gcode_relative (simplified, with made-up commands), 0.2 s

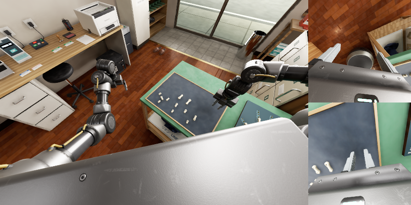R 353 -479 70, 0 0 -100, -81 -58 0, 26. L 614 154 70, 0 0 -100, 0 -100 0, 110. Base. Camera 116 -14 661, 50 -10 -86, -20 -98 0

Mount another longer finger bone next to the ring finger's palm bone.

T1 G91 G1 X32.4 Y50.6 Z-0.5 A-0.3 B0.0 C-0.3 S26.1
